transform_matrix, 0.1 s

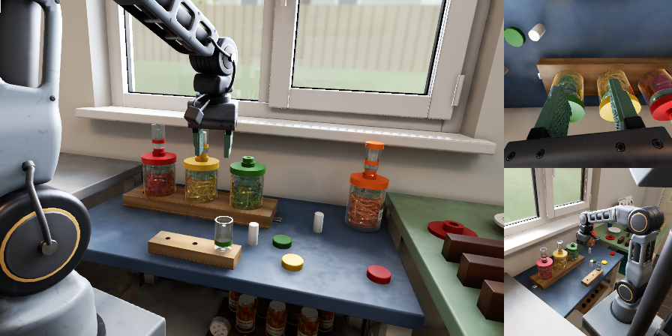R 441 -21 198, 11 5 -99, -37 93 1, 50. Base. Camera -116 -356 338, 88 38 -27, 41 -91 5
matrix: -0.923 -0.368 0.114 0.441 -0.364 0.930 0.051 -0.021 -0.125 0.006 -0.992 0.198; gripper: 0.050
base: 0.000 0.000 0.000

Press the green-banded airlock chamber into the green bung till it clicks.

matrix: -0.954 -0.293 0.065 0.405 -0.292 0.956 0.025 -0.054 -0.069 0.005 -0.998 0.168
